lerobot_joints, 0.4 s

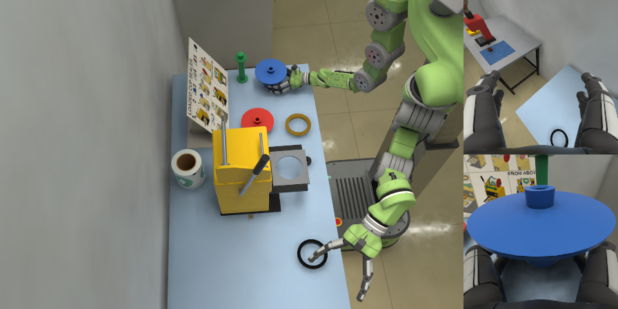R joints 57 -11 7 57 125 -50 -28, 428 -437 34, 93 -27 -26, -28 -96 -1, 87, tips 18 -52 147, 18 51 147, -18 51 147, -18 -51 147. L joints 62 -24 85 84 51 -113 118, 364 608 532, 57 58 -59, 71 -70 0, 126, tips 18 74 147, 18 -74 147, -18 -74 147, -18 74 147. Torso joints 765. Base. Camera 572 857 1667, 4 -48 -87, -100 5 -7
{"right_j1.pos": 56.5, "right_j2.pos": -11.3, "right_j3.pos": 6.6, "right_j4.pos": 56.6, "right_j5.pos": 125.1, "right_j6.pos": -49.7, "right_j7.pos": -27.7, "right_grip.pos": 69, "right_thumb_x.pos": 18.4, "right_thumb_y.pos": -51.6, "right_thumb_z.pos": 146.9, "right_index_x.pos": 18.4, "right_index_y.pos": 51.5, "right_index_z.pos": 146.9, "right_middle_x.pos": -18.4, "right_middle_y.pos": 51.5, "right_middle_z.pos": 146.9, "right_ring_x.pos": -18.4, "right_ring_y.pos": -51.5, "right_ring_z.pos": 146.9, "left_j1.pos": 62.1, "left_j2.pos": -23.7, "left_j3.pos": 85.1, "left_j4.pos": 84.2, "left_j5.pos": 50.6, "left_j6.pos": -113.1, "left_j7.pos": 117.6, "left_grip.pos": 100, "left_thumb_x.pos": 18.4, "left_thumb_y.pos": 74.0, "left_thumb_z.pos": 146.6, "left_index_x.pos": 18.4, "left_index_y.pos": -74.1, "left_index_z.pos": 146.5, "left_middle_x.pos": -18.4, "left_middle_y.pos": -74.0, "left_middle_z.pos": 146.6, "left_ring_x.pos": -18.4, "left_ring_y.pos": 74.0, "left_ring_z.pos": 146.6, "t1.pos": 764.9, "forward.pos": 0.0, "left.pos": 0.0, "turn_left.pos": 0.0}

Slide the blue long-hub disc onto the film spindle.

{"right_j1.pos": 56.1, "right_j2.pos": -10.9, "right_j3.pos": 6.4, "right_j4.pos": 56.3, "right_j5.pos": 125.2, "right_j6.pos": -49.3, "right_j7.pos": -28.0, "right_grip.pos": 68, "right_thumb_x.pos": 18.4, "right_thumb_y.pos": -49.7, "right_thumb_z.pos": 146.9, "right_index_x.pos": 18.4, "right_index_y.pos": 50.7, "right_index_z.pos": 146.8, "right_middle_x.pos": -18.4, "right_middle_y.pos": 50.7, "right_middle_z.pos": 146.8, "right_ring_x.pos": -18.4, "right_ring_y.pos": -50.7, "right_ring_z.pos": 146.8, "left_j1.pos": 62.1, "left_j2.pos": -23.7, "left_j3.pos": 85.1, "left_j4.pos": 84.2, "left_j5.pos": 50.5, "left_j6.pos": -113.0, "left_j7.pos": 117.6, "left_grip.pos": 100, "left_thumb_x.pos": 18.4, "left_thumb_y.pos": 74.0, "left_thumb_z.pos": 146.6, "left_index_x.pos": 18.4, "left_index_y.pos": -74.1, "left_index_z.pos": 146.5, "left_middle_x.pos": -18.4, "left_middle_y.pos": -74.1, "left_middle_z.pos": 146.5, "left_ring_x.pos": -18.4, "left_ring_y.pos": 74.1, "left_ring_z.pos": 146.5, "t1.pos": 764.9, "forward.pos": 0.0, "left.pos": -0.2, "turn_left.pos": 0.0}
